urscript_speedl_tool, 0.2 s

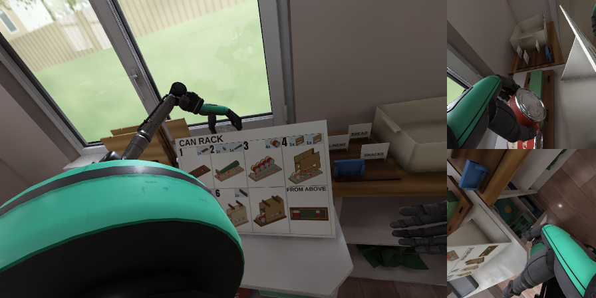R 254 399 226, -95 21 23, 27 92 27, 96, tips 15 -12 123, 21 106 124, 4 106 125, -13 107 122, -28 104 102. L -68 331 587, 14 97 -21, -97 9 -24, 62, tips 16 -6 125, 21 -83 125, 4 -84 125, -12 -84 122, -27 -80 109. Base. Head 63 27. Camera 520, -14 54 83, 97 25 0

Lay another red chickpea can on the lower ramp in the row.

speedl(in_tool([0.000, 0.000, 0.000, 0.00, 0.00, 0.00]), a=5) # right
rq_move(0) # right
set_thumb([0.000, 0.000, 0.000]) # right
set_index([0.000, 0.000, 0.000]) # right
set_middle([0.000, 0.000, 0.000]) # right
set_ring([0.000, 0.000, 0.000]) # right
set_little([0.000, 0.000, 0.000]) # right
speedl(in_tool([-0.009, -0.197, 0.067, -0.23, -0.32, 0.61]), a=5) # left
rq_move(128) # left
set_thumb([0.000, 0.000, 0.000]) # left
set_index([0.000, 0.000, 0.000]) # left
set_middle([0.000, 0.000, 0.000]) # left
set_ring([0.000, 0.000, 0.000]) # left
set_little([0.000, 0.000, 0.000]) # left
set_base([0.000, 0.000, 0.00])
set_head([0.00, 0.00])
